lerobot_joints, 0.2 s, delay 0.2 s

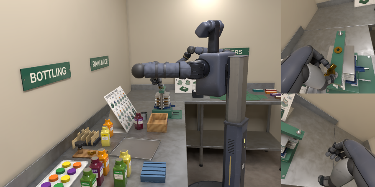R joints 124 76 -110 116 87 -65 27, 500 -320 1167, 0 0 -100, 97 26 0, 52, tips 15 13 124, 21 80 125, 4 80 125, -13 81 122, -27 83 109. L joints 91 37 -91 113 73 -52 59, 490 -9 1088, -17 -30 -94, -87 50 0, 5, tips 16 -32 124, 16 -61 126, 7 -45 63, -10 -43 56, -22 -42 51. Torso joints 761. Base. Camera -548 1422 1414, 64 -74 -21, -76 -65 -5
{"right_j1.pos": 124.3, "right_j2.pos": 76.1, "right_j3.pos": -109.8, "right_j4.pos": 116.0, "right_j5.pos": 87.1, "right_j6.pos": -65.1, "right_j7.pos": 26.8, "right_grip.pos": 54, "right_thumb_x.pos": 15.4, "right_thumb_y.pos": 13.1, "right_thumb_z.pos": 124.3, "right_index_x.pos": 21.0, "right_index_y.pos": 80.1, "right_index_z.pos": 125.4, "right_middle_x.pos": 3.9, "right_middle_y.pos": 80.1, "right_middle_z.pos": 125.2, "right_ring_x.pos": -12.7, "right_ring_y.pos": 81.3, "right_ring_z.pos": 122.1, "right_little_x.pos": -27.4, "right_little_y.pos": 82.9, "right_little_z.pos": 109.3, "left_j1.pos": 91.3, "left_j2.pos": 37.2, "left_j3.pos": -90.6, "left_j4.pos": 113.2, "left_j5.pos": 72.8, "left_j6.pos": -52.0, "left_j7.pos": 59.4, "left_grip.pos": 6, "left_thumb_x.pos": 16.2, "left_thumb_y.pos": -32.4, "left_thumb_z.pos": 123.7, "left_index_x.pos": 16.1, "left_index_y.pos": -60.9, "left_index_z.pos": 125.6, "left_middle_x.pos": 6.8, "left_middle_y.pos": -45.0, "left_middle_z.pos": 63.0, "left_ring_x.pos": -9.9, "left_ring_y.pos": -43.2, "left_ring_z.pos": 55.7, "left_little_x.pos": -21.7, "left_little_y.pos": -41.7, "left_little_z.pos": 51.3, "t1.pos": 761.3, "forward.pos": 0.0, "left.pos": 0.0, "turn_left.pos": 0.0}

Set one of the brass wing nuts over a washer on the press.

{"right_j1.pos": 124.3, "right_j2.pos": 76.1, "right_j3.pos": -109.9, "right_j4.pos": 115.9, "right_j5.pos": 87.2, "right_j6.pos": -65.1, "right_j7.pos": 26.7, "right_grip.pos": 54, "right_thumb_x.pos": 15.4, "right_thumb_y.pos": 13.2, "right_thumb_z.pos": 124.4, "right_index_x.pos": 21.0, "right_index_y.pos": 80.1, "right_index_z.pos": 125.4, "right_middle_x.pos": 3.9, "right_middle_y.pos": 80.1, "right_middle_z.pos": 125.1, "right_ring_x.pos": -12.6, "right_ring_y.pos": 81.4, "right_ring_z.pos": 122.1, "right_little_x.pos": -27.8, "right_little_y.pos": 82.8, "right_little_z.pos": 109.2, "left_j1.pos": 92.9, "left_j2.pos": 34.9, "left_j3.pos": -91.6, "left_j4.pos": 114.1, "left_j5.pos": 69.2, "left_j6.pos": -55.6, "left_j7.pos": 61.9, "left_grip.pos": 0, "left_thumb_x.pos": 17.3, "left_thumb_y.pos": -43.3, "left_thumb_z.pos": 120.3, "left_index_x.pos": 17.6, "left_index_y.pos": -49.8, "left_index_z.pos": 122.2, "left_middle_x.pos": 6.8, "left_middle_y.pos": -45.0, "left_middle_z.pos": 62.9, "left_ring_x.pos": -10.0, "left_ring_y.pos": -43.5, "left_ring_z.pos": 55.5, "left_little_x.pos": -21.3, "left_little_y.pos": -41.7, "left_little_z.pos": 51.4, "t1.pos": 761.3, "forward.pos": 0.0, "left.pos": 0.0, "turn_left.pos": 0.0}
